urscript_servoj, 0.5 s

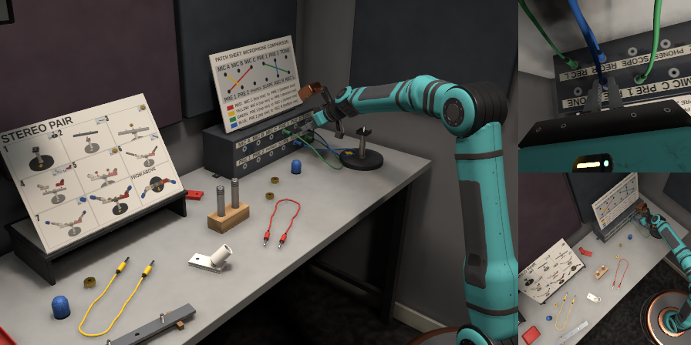R joints 74 16 94 46 29 -60, 381 -845 112, 53 -58 -62, 74 67 0, 13. Base. Camera 738 858 790, -9 -89 -45, -99 11 0
servoj([1.2957, 0.2822, 1.6368, 0.8099, 0.5078, -1.0439])
rq_move(226)
set_base([0.000, 0.000, 0.0000])

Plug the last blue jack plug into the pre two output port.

servoj([1.2858, 0.3038, 1.6058, 0.7899, 0.5077, -1.0171])
rq_move(255)
set_base([0.000, 0.000, -0.0001])
